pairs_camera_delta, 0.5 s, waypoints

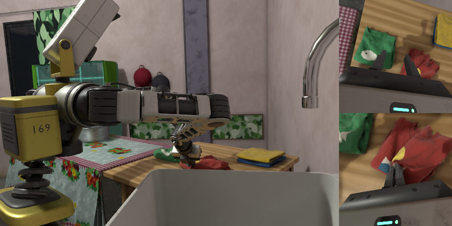R 98 223 1187, 29 66 69, 92 0 -38, 4. L 58 70 1327, 43 76 50, 72 5 -70, 50. Base. Camera 400, -5 -99 -12

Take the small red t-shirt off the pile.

R: position x=+4 y=+0 z=-4 rotation rx=-1.1 ry=-10.3 rz=-0.8 grip=-3 | L: position x=+0 y=+0 z=+0 | base forward=+0 left=+0 turn_left=+0.0
